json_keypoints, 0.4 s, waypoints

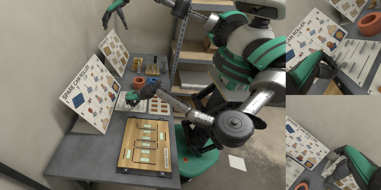R 656 -160 432, -3 1 -100, 100 0 -3, 96, tips 15 -12 123, 21 106 124, 4 106 125, -13 107 122, -28 104 102. L 553 90 81, 11 -2 -99, -84 53 -10, 0, tips 15 -40 124, 23 -52 125, 7 -52 125, -10 -42 56, -22 -41 51. Base. Camera 506 624 657, -1 -73 -68, -100 -1 3
{"right": {"points": [659.4, -161.0, 552.0, 597.5, -159.8, 433.9, 713.5, -159.4, 430.2], "thumb": [15.0, -12.0, 123.1], "index": [21.1, 105.6, 124.2], "middle": [3.9, 106.3, 125.3], "ring": [-12.5, 106.7, 121.6], "little": [-28.2, 104.4, 102.2]}, "left": {"points": [539.4, 91.4, 200.5, 544.2, 94.9, 80.2, 561.0, 84.2, 82.2], "thumb": [15.2, -39.8, 124.2], "index": [23.4, -52.2, 125.3], "middle": [7.3, -51.7, 125.3], "ring": [-9.8, -42.2, 56.0], "little": [-21.7, -41.5, 51.4]}, "base": [0.0, 0.0, 0.000]}

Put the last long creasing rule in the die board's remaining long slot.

{"right": {"points": [659.3, -160.8, 552.2, 597.5, -159.7, 434.1, 713.5, -159.3, 430.4]}, "left": {"points": [501.4, 226.8, 200.3, 507.9, 228.2, 80.1, 517.4, 210.7, 82.1], "thumb": [16.9, -55.3, 118.3], "index": [21.8, -45.4, 122.8], "middle": [5.9, -43.5, 121.2], "ring": [-9.9, -42.4, 55.7], "little": [-21.4, -41.5, 51.4]}, "base": [0.1, -0.2, 0.000]}
